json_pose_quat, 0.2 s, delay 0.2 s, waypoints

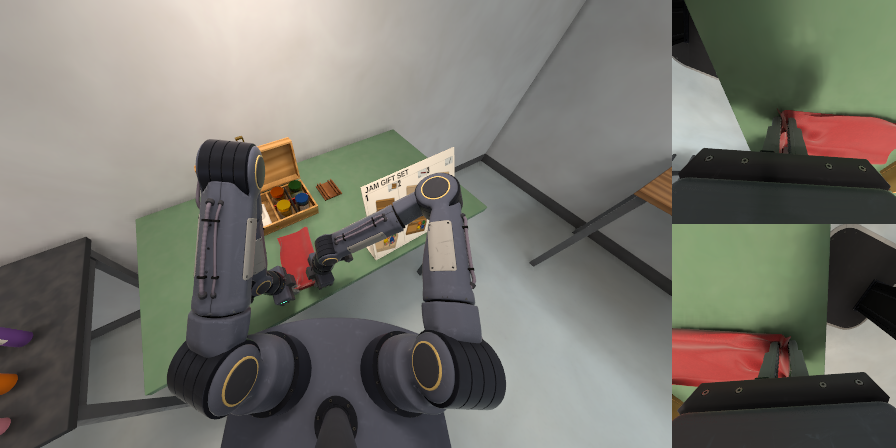R 334 70 15, -4 21 -98, -91 -40 -5, 14. L 304 144 16, 19 -30 -94, 92 40 5, 9. Base. Head 0 55. Camera 43 0 788, 57 0 -82, 0 -100 0
{"right": {"position": [0.334, 0.070, 0.015], "rotation": [0.080, -0.834, 0.541, 0.076], "gripper": 0.014}, "left": {"position": [0.304, 0.144, 0.016], "rotation": [0.162, 0.544, 0.820, -0.074], "gripper": 0.009}, "base": [0.000, 0.000, 0.000], "head": [-0.002, 0.961]}

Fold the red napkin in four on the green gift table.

{"right": {"position": [0.346, 0.074, 0.013], "rotation": [0.081, -0.834, 0.541, 0.074], "gripper": 0.007}, "left": {"position": [0.314, 0.148, 0.014], "rotation": [0.153, 0.544, 0.822, -0.071], "gripper": 0.003}}
